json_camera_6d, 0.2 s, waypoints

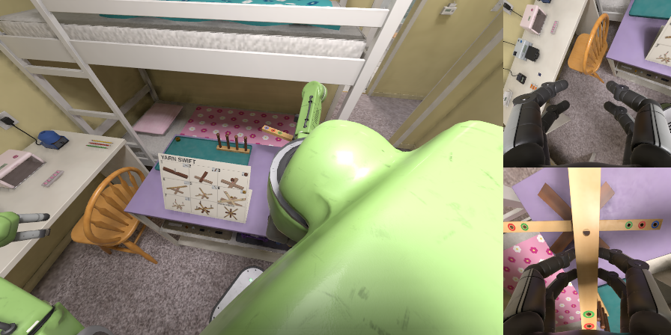R 245 -136 856, 0 61 79, -51 68 -53, 25, tips 18 -20 145, 18 21 146, -18 21 146, -18 -20 145. L -562 143 408, -44 22 87, 90 5 44, 56, tips 18 36 146, 18 -36 146, -18 -36 146, -18 36 146. Base. Head -50 52. Camera 816, 0 -61 -79
{"right": {"position": [0.245, -0.136, 0.856], "rotation": [0.860, 0.405, -0.309, -0.509, 0.678, -0.529], "gripper": 0.025, "thumb": [0.018, -0.020, 0.145], "index": [0.018, 0.021, 0.146], "middle": [-0.018, 0.021, 0.146], "ring": [-0.018, -0.020, 0.145]}, "left": {"position": [-0.562, 0.143, 0.408], "rotation": [-0.050, -0.975, 0.216, 0.896, 0.051, 0.441], "gripper": 0.056, "thumb": [0.018, 0.036, 0.146], "index": [0.018, -0.036, 0.146], "middle": [-0.018, -0.036, 0.146], "ring": [-0.018, 0.036, 0.146]}, "base": [0.000, 0.000, 0.000], "head": [-0.876, 0.908]}

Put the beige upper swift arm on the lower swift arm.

{"right": {"position": [0.249, -0.135, 0.854], "rotation": [0.867, 0.400, -0.299, -0.499, 0.682, -0.535], "gripper": 0.010, "thumb": [0.018, 0.009, 0.130], "index": [0.018, -0.022, 0.120], "middle": [-0.018, -0.022, 0.120], "ring": [-0.018, 0.022, 0.120]}, "left": {"position": [-0.557, 0.143, 0.404], "rotation": [-0.050, -0.976, 0.210, 0.897, 0.049, 0.440], "gripper": 0.056, "thumb": [0.018, 0.036, 0.146], "index": [0.018, -0.036, 0.146], "middle": [-0.018, -0.036, 0.146], "ring": [-0.018, 0.036, 0.146]}, "base": [0.000, 0.000, 0.000], "head": [-0.876, 0.908]}
